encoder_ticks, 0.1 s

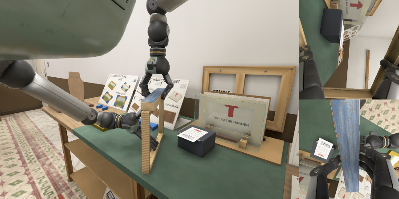R joints 105 20 -112 98 -68 12 78, 520 -66 242, 0 4 -100, 1 100 4, 38, tips 0 -27 144, 23 30 146, 0 30 146, -23 30 146. L joints 50 24 -103 60 17 54 -121, 525 -64 114, -2 -100 -2, 0 -2 100, 126, tips 0 86 132, 23 -95 135, 0 -95 135, -23 -95 135. Torso joints 866. Base. Camera -51 -180 368, 94 23 -24, 24 -97 -2
3239,2271,770,3163,1269,2185,2941,38,0,-27,144,23,30,146,0,30,146,-23,30,146,2621,2321,881,2727,2240,2660,669,126,0,86,132,23,-95,135,0,-95,135,-23,-95,135,866,0,0,2048

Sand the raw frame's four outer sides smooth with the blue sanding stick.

3222,2218,746,2993,1271,2229,2835,24,0,5,130,23,11,141,0,11,141,-23,11,141,2623,2321,880,2729,2236,2659,673,126,0,125,94,23,-111,116,0,-111,116,-23,-114,113,865,0,0,2048
